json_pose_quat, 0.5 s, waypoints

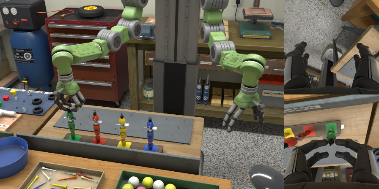R 597 -364 169, 0 0 -100, -8 -100 0, 16, tips 18 -16 131, 18 16 131, -18 16 130, -18 -16 130. L 538 365 162, 0 1 -100, 53 -85 -1, 126, tips 18 74 147, 18 -74 147, -18 -74 147, -18 74 147. Base. Camera 1589 222 871, -84 -22 -50, -24 97 -2
{"right": {"position": [0.597, -0.364, 0.169], "rotation": [0.001, 0.999, -0.038, 0.000], "gripper": 0.016, "thumb": [0.018, -0.016, 0.131], "index": [0.018, 0.016, 0.131], "middle": [-0.018, 0.016, 0.130], "ring": [-0.018, -0.016, 0.130]}, "left": {"position": [0.538, 0.365, 0.162], "rotation": [0.003, -0.961, -0.277, 0.001], "gripper": 0.126, "thumb": [0.018, 0.074, 0.147], "index": [0.018, -0.074, 0.147], "middle": [-0.018, -0.074, 0.147], "ring": [-0.018, 0.074, 0.147]}, "base": [0.000, 0.000, 0.000]}

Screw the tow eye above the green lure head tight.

{"right": {"position": [0.597, -0.364, 0.168], "rotation": [0.000, 0.999, -0.038, 0.000], "gripper": 0.006, "thumb": [0.018, -0.013, 0.130], "index": [0.018, 0.009, 0.130], "middle": [-0.018, 0.009, 0.130], "ring": [-0.018, -0.009, 0.130]}}
